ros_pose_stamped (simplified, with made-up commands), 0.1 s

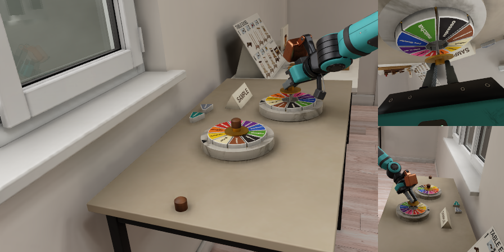R 536 -447 91, 49 -66 -57, 80 60 -1, 21. Camera 551 712 447, 26 -89 -38, -97 -24 -10
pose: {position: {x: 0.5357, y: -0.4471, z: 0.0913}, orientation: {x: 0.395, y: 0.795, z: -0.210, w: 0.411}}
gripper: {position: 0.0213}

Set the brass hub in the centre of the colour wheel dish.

pose: {position: {x: 0.5360, y: -0.4470, z: 0.0868}, orientation: {x: 0.395, y: 0.795, z: -0.210, w: 0.411}}
gripper: {position: 0.0114}
